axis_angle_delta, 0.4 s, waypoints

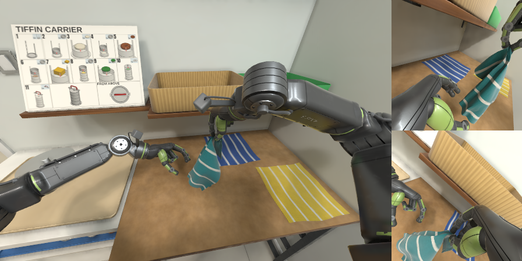R 430 -130 1067, 8 2 -100, 99 11 8, 0, tips 18 40 122, 23 56 123, 3 45 124, -10 43 56, -22 42 51. L 453 -9 925, -50 -64 -59, -79 61 1, 57, tips 15 -11 124, 24 -83 125, 6 -83 125, -10 -40 66, -22 -39 60. Base. Head -9 34. Camera 110 -13 1319, 81 -12 -57, -15 -99 0

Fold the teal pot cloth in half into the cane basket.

right position: 0.0 0.0 0.0; thumb: -0.2 0.9 -0.3; index: -0.1 -0.2 -0.1; middle: 0.2 -0.7 -0.4; ring: 0.0 0.0 0.0; little: 0.1 -0.1 0.1
left position: -0.3 -2.3 -0.4; rotation: -0.14 0.04 -0.99 5.1; gripper: 5.8; thumb: 0.0 0.0 0.0; index: 0.0 0.0 0.0; middle: 0.0 0.0 0.0; ring: 0.0 -0.1 0.0; little: 0.0 0.0 0.0
base: 0.0 0.0 0.0
